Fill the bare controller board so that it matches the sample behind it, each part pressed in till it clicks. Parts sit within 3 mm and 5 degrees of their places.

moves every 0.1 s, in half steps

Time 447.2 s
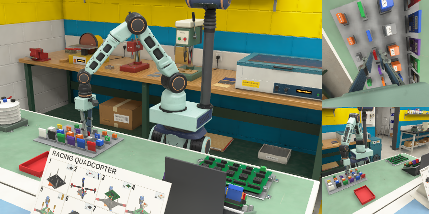C519 R411676667499600500450500413023e472544677

hold
hold
hold
hold
hold
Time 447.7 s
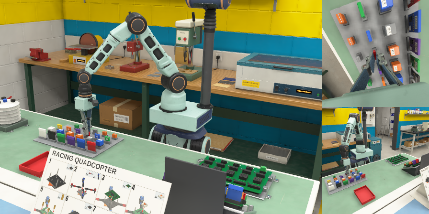C519 R411676667500600500450500413007e473544677

hold
R500480500
R502456499
R509430495
R519418487
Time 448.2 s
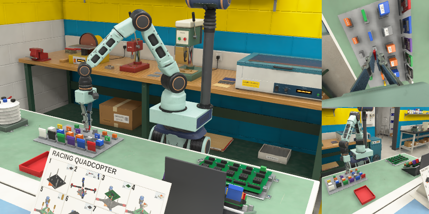C519 R412665666499600500450500413007e478540679

R543430467
R570458448
R584484439
R589496435
R589502435499498498500
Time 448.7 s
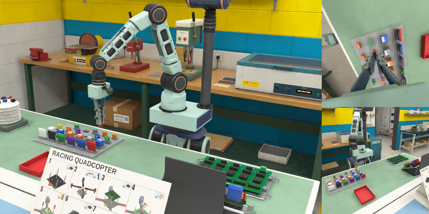C519 R430657653499600500450500413007e494533681

R590502437
R590502439
R590504439
R590504439
R591502441
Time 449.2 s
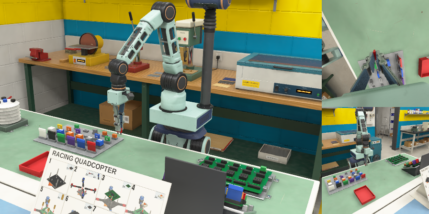C519 R458658634499600500451500413007e504531682

R594502442
R594502442
R594504442
R592504444
R595504446
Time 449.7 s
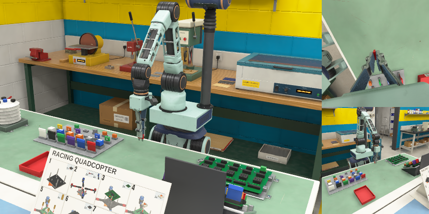C519 R484659618499600500451500413007e510530679

R595502446
R596502447
R596502449
R596504449
R597504451
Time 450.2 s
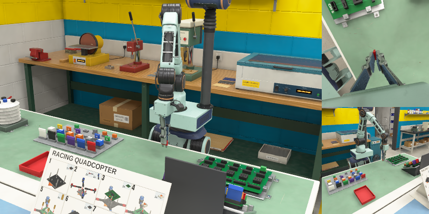C519 R510660604500600500451500413007e514532672

R598502453
R598502453e528514460
R600502454
R601504456
R600504459
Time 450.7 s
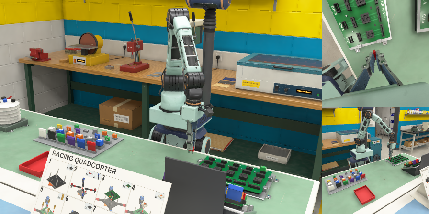C519 R538660592500600500451500413007e521536660

R602502458
R602502460
R602504460
R603504462
R604502464
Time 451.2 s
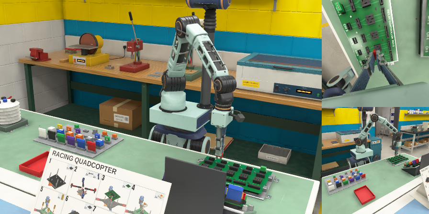C519 R566661580500600500451500413007e531544648

R604502464
R603504466
R603506468
R601508469
R592514472
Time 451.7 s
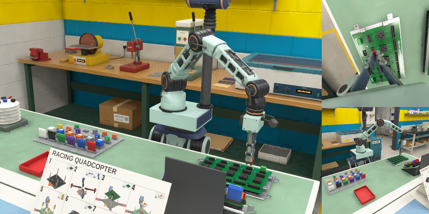C519 R595663571500600501451500413007e546557637

R577520478
R551524488
R523524494
R506516498
hold
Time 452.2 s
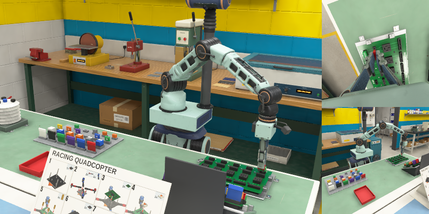C519 R604668569500600500451500413007e553565633

hold
hold
R500504500
R500508500
R500512500
R500514500
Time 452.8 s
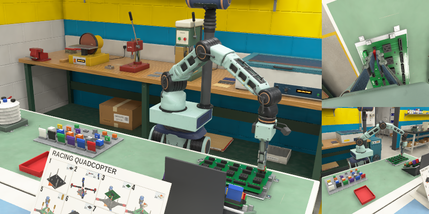C519 R604669569500600500451500413007e553566633

R500518500
R500520500
R500524500
R500528500
R500526500
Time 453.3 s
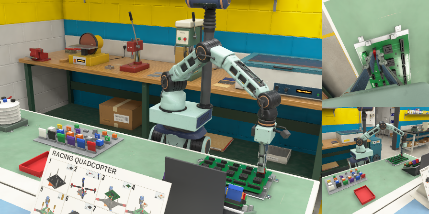C519 R604673569501600499451500413007e554567632

R500520500
R500508500
R500498500
R500496500
hold
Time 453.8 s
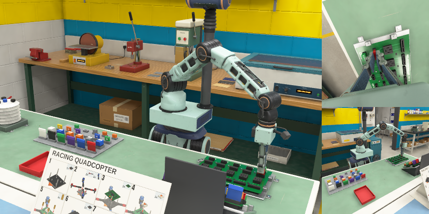C519 R604673569500600500451500413007e554567632

hold
R500496500500500500516
hold
hold
hold
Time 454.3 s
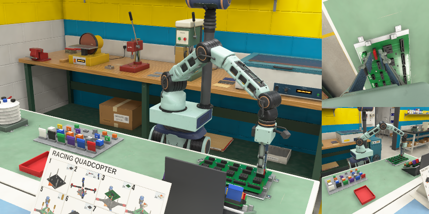C519 R604673569500600500451500413023e554567632

R498490501
R498470501
R479458508
R448460521
R421470534
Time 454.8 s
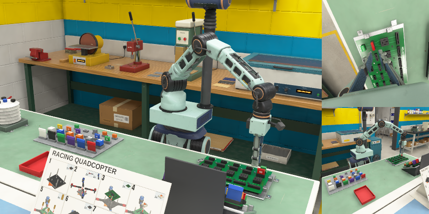C519 R597664572501600499451500413023e549560635

R405484542
R399494544
R396498543
R398498542503500501519
R399500544
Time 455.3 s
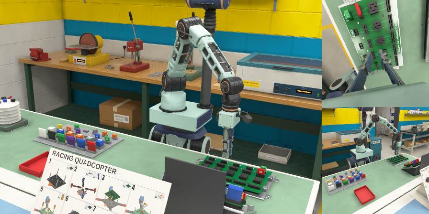C519 R569663584501600500451500413025e534545647

R399500544e464466546
R398498542
R396498543
R396500543
R397500545
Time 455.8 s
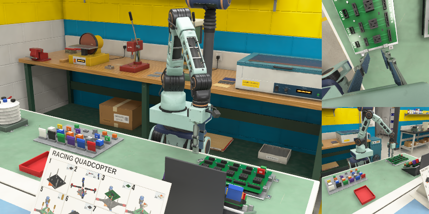C519 R540663596501600500451500413042e523536660

R399498544
R396498543
R396498543
R397500545
R399500544
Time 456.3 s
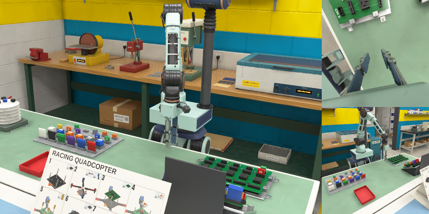C519 R512662608501600500451500413042e515532671

R398498542
R398498542
R397500545
R397500545
R398498542
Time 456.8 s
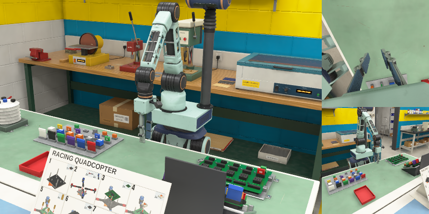C519 R484662620501600500451500413042e510531678

R398498542
R398500542
R398500542
R396498543
R397498545
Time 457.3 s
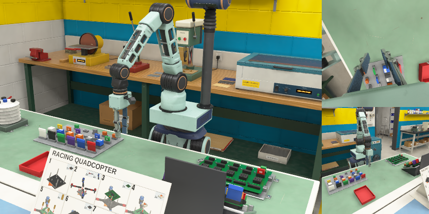C519 R455661632501600500451500413042e502532678

R399500544
R396500543
R398500542
R398498542
R396500543
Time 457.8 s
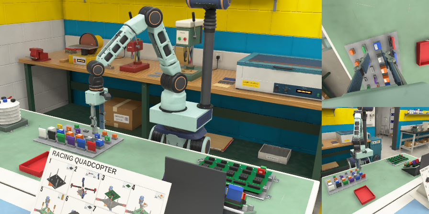C519 R427661644500600500451500413042e489536676

R398502542e447524490
R404506540
R413512536
R436520528
R465526515
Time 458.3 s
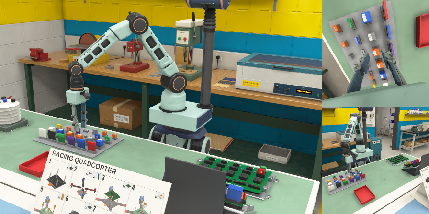C519 R404665654501600500451501413042e474544674

R487522505
hold
hold
hold
R499516498
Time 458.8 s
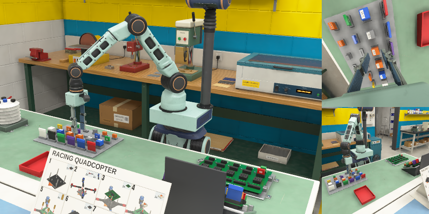C519 R404667654499600501451500413042e472545674

R499534498
R500540500
R500534500
R500524500
R500516500
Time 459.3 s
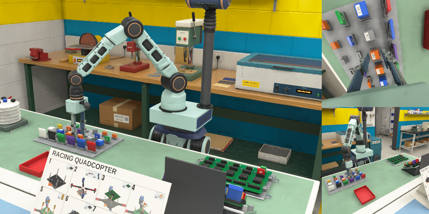C519 R404676654500600501451500413042e468548672

R500508500
hold
hold
R500500500499500498460
R500500500499500498460
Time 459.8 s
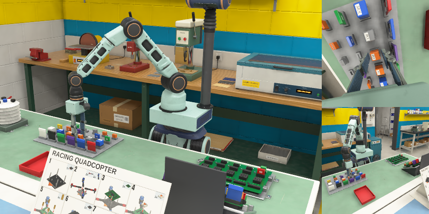C519 R404676654500600500451500413040e467549672

R500500500500500500460
R502498499500500500464
hold
R500500500
hold
hold
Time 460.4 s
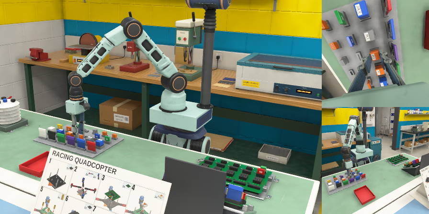C519 R404676654500600500451500413027e467549672

R500480500
R502456499
R509430495
R522418490
R551432477500500500500
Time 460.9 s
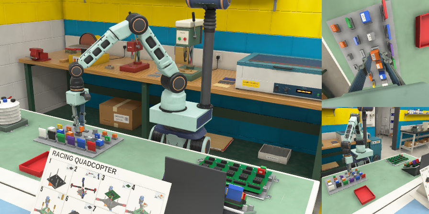C519 R406663653500600500451500413027e475543675

R580458462
R594482454
R596496454
R598502453
R597504451
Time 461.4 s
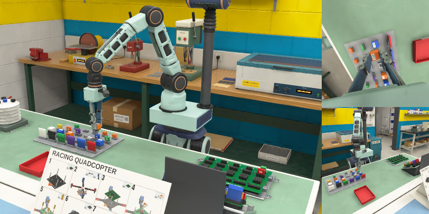C519 R430657641499600500451500413027e492535677

R599504450
R596502454500500500500
R596502454
R598502453
R600504452
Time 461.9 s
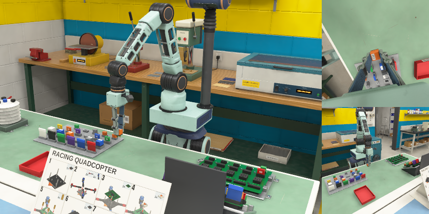C519 R458658628499600500451499413027e503532678

R598504453
R595502452
R597502451
R598502453
R598504453
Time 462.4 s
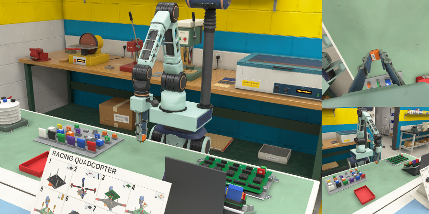C519 R485659614499600500451500413027e509531676

R597504451
R597502451
R598502453e525508469
R600502452
R597502451
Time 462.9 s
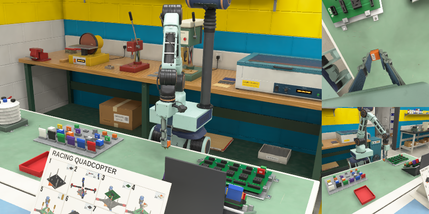C519 R512660601500600500451500413027e515533668

R596504454
R598504453
R597502451
R597502451
R598502453
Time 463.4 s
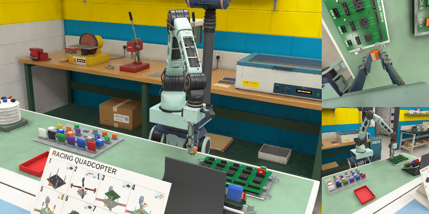C519 R539661588500600500451500413027e522538656

R598502453
R598502453
R597504451
R597504451
R598502453
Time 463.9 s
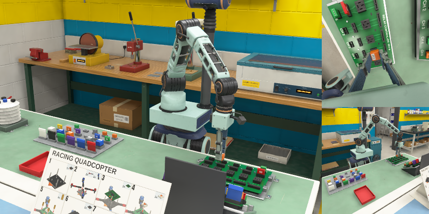C519 R566661574500600501451500413027e533548643

R598502453
R598504453
R595510452
R587514457
R572520465
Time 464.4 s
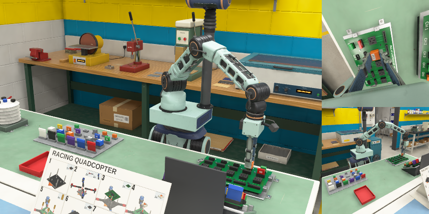C519 R592663562499600501451500413027e548564631

R545524477
R521526488
R505516496
hold
hold
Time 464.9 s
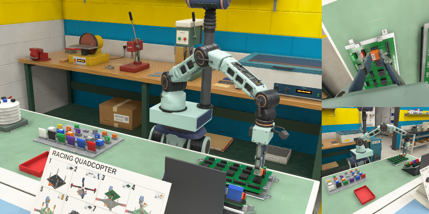C519 R599668559500600500451500413027e552571628

R500504500
R501508502
R501512502
R500514500
R500518500
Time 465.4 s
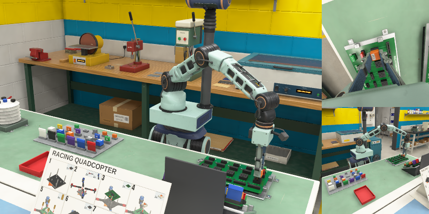C519 R599671559500600500451500413027e552572628

R500520500
R500522500
R502526499
R501526497
R501522497
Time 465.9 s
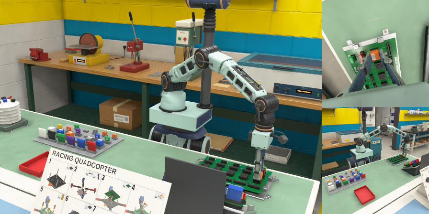C519 R599673559500600500451500413027e553573627

R500506500
R500498500
R500496500
hold
hold
R502496499501500502515
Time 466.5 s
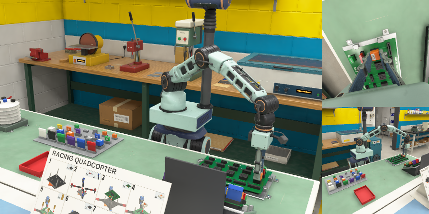C519 R599673559500600500451500413027e552573627

hold
hold
R498500501
hold
hold
R500488500
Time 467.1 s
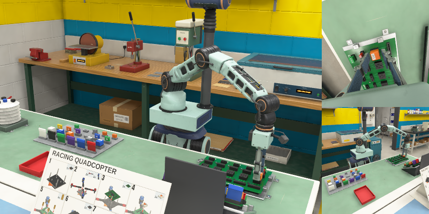C519 R599673559500600500451500413042e553573627

R500468500
R483456506
R456456519
R428466529
R409480536500500500500
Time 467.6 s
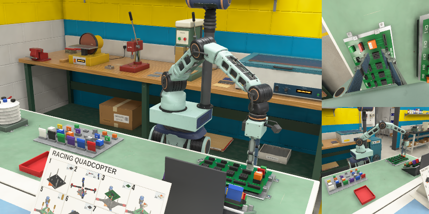C519 R590663562500600500451500413042e546562632

R399492539
R396496541
R398498540500500500480
R399498539
R396498541503500501500e461464540
